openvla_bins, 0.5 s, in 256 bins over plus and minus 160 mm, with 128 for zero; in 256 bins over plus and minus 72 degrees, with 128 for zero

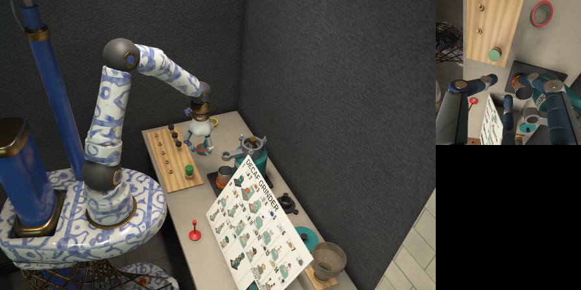R -60 13 1454, 0 75 66, 99 -6 8, 41, tips 0 -30 146, 25 14 145, -24 14 145. Base. Camera 1957, 2 -74 -67

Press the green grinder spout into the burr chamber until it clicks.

92 166 163 128 126 126 87 128 127 129 130 129 129 125 130 130 128 128 128
